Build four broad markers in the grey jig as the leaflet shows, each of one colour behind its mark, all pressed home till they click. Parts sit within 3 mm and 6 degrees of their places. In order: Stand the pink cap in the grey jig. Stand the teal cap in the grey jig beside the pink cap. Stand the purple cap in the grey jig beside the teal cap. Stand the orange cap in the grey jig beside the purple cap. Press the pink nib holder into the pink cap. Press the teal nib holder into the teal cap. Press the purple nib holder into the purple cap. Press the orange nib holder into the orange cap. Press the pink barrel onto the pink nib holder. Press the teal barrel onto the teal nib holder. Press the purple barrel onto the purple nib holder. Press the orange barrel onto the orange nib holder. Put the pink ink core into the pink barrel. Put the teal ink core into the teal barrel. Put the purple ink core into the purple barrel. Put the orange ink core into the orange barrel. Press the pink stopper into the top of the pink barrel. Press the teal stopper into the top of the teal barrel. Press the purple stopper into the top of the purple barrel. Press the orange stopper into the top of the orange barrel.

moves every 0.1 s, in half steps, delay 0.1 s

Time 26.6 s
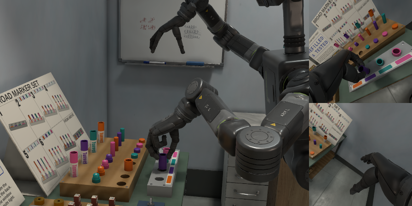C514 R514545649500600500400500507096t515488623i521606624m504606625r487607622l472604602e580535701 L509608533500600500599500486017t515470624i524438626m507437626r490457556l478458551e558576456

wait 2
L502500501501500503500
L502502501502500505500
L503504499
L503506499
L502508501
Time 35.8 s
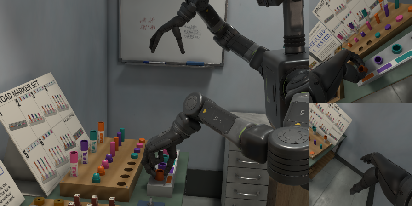C514 R514545649500600500400500507096t515488623i521606624m504606625r487607622l472604602e581535701 L506615517500600500599500486017t515470624i524439625m506439625r490458556l478458551e572573446

L502510501
L502510501
L503512499
L500498500500500500500
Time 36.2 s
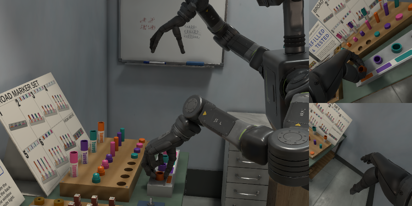C514 R514545649500600500400500507096t515488623i521606624m504606625r487607622l472604602e581535701 L506616517499600500599501486017t515471624i523439625m506439625r490457556l478458551e573573446

L503498499
hold
hold
hold
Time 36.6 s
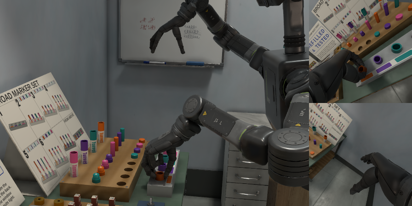C514 R514545649500600500400500507096t515488623i521606624m504606625r487607622l472604602e581535701 L506616517499600500599501486017t515471625i523439625m506439625r490457556l478458551e573573446

hold
Lt501485496i499508498m500507498
L503500499498498499500t500493498i500504499m500503499
Lt500501500i500500499m500500499
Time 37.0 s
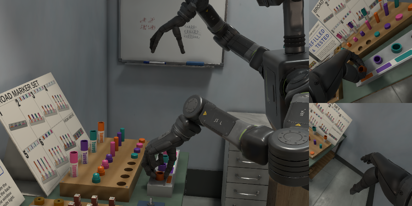C514 R514545649500600500400500507096t515488623i521606624m504606625r487607622l472604602e581535701 L506616517499600500599501486017t515471625i523439626m506439625r490457556l478458551e573573446

L503498499i500499500m500499500
L503486499t500502500i499498500m500498500
L500470500t500502500i499498500m500498500
L487452505t500504500i499496500m500496500
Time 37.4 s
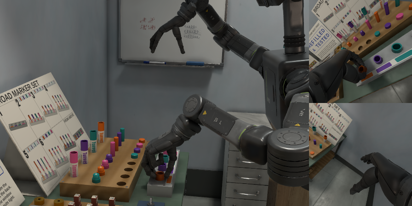C514 R514545649500600500400500507096t515488623i521606624m504606625r487607622l472604602e581535701 L506616517500600500599500487021t515473625i523437626m506437626r490457556l478458551e572573446

L471442511t500502500i500496500r500501502l500501501
L443444518t500502500i501495500m500495500r500503503l500502504
L421456523r500502506l501502506
L406470527r500500504l500501503
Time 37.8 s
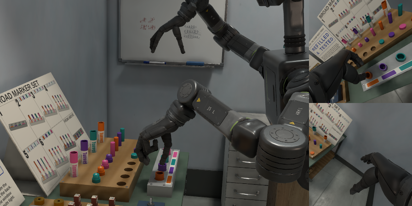C514 R514545649500600500400500507096t515488623i521606624m504606625r487607622l472604602e581535701 L500605519500600500599500487028t515476625i523433626m506433626r490458558l478459552e566573449

L401480529t500499500r500500503l500500502
L400494531r500500502l500500502e434504557
L405508529
L419524522501500503500r500500502
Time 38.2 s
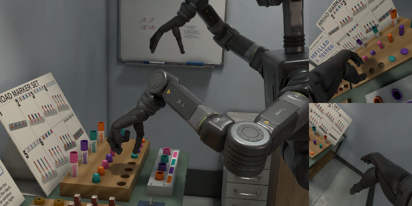C514 R513545649500600500400500507096t515488623i521606624m504606625r487607622l472604602e580535701 L480601525501600500599499487030t515476625i523431625m506431625r490459562l478460556e551575461

L439536518r500500502l500500502
L467542509
L486540502r500500502
L498532499t500501500l501501501
